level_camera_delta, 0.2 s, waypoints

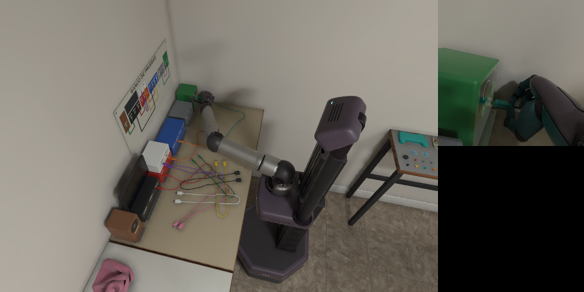R -113 1191 1375, -30 77 56, 38 -45 81, 0, tips 17 37 106, 19 53 108, 6 45 65, -10 42 57, -22 41 52. Base. Camera 1220, 0 78 63, 100 0 0

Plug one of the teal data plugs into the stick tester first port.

R496500500500501500500t501503499i501496498m500500500r500500499l500500500 B500500500
